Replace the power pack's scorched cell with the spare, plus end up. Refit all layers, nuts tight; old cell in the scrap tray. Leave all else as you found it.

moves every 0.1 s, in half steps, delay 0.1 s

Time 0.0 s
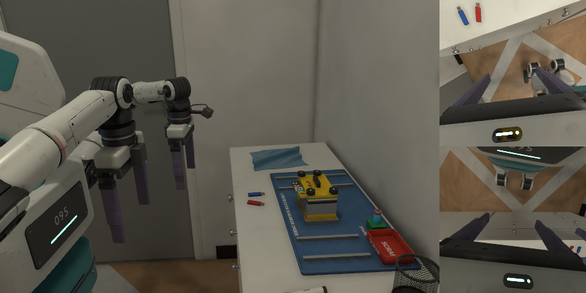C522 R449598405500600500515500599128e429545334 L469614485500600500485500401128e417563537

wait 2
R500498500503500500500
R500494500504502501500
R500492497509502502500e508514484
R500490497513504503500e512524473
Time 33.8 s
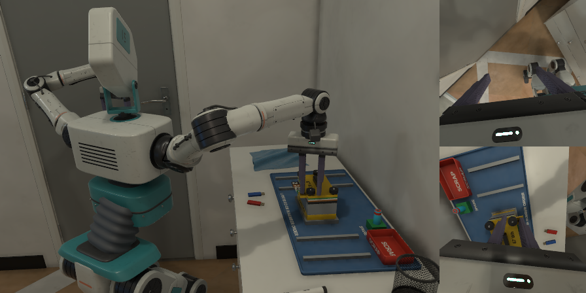C522 R559625470500600500407500536031e493561433 L380615631500600500585500448128e312563603

hold
R500500500500492500500
R500500500500450500492
R500500500500406500500
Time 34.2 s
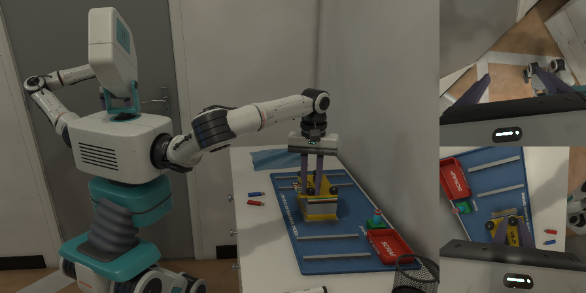C522 R559625470500600500406500533025e493561433 L380614631500600500585500448128e312563603

R500500500500386500500
R500500500500384500500e517540486
R500500500500384500500
R500500500500384500500
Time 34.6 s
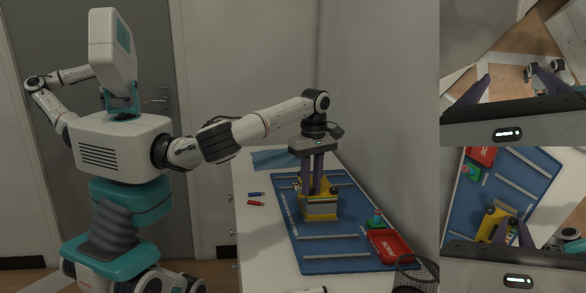C522 R559625470500600500410500456025e496568430 L380614631500600500585500448128e312563603

R500500500500382500500
R500500500500382500500e504510498
R500500500500384500500
R500500500500384500500e499496502
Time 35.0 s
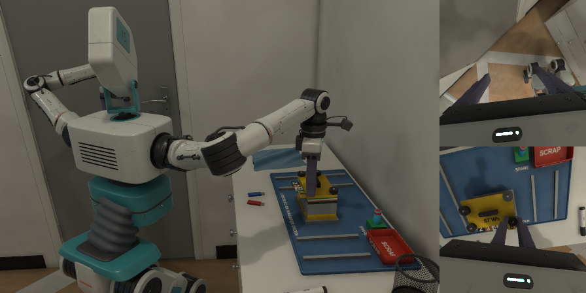C522 R559625470500600500479500402025e498573429 L380614631500600500585500448128e312563603

R500500500500384500500
R500500500500384500500e499494502
R500500500500382500500
R500500500500382500500e500500500
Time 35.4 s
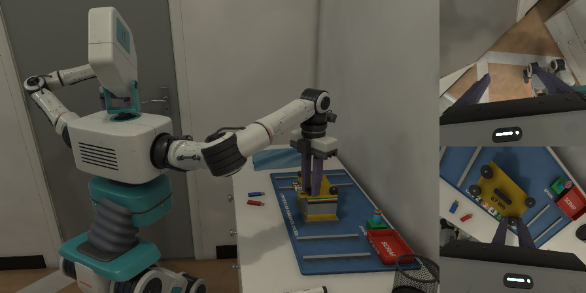C522 R559625470500600500563500422025e498573429 L380614631500600500585500448128e312563603

R500500500500384500500
R500500500500384500500e499494502
R500500500500382500500
R500500500500382500500e499496502
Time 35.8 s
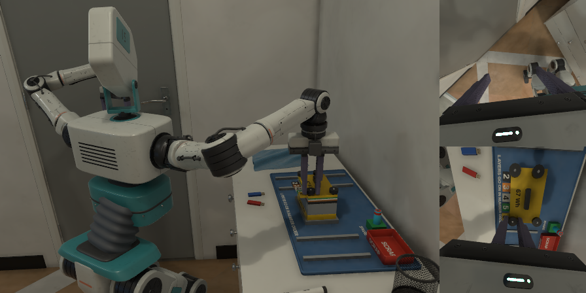C522 R559624470500600500600500501025e498573429 L380614631500600500585500448128e312563603

R500500500500384500500
R500500500500384500500e499496502
R500500500500384500500e499494502
R500500500500386500510
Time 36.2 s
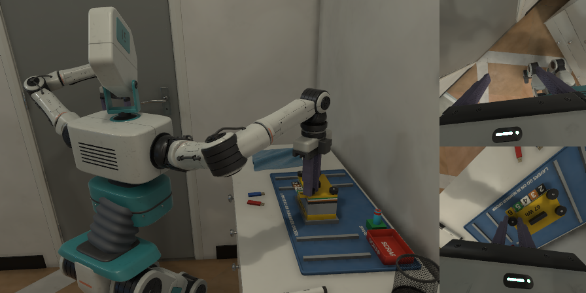C522 R559624470500600500561500579025e498573429 L380614631500600500585500448128e312563603

R500500500500404500500e500500500
R500500500500428500500
R500500500500460500500
R500500500500486500500
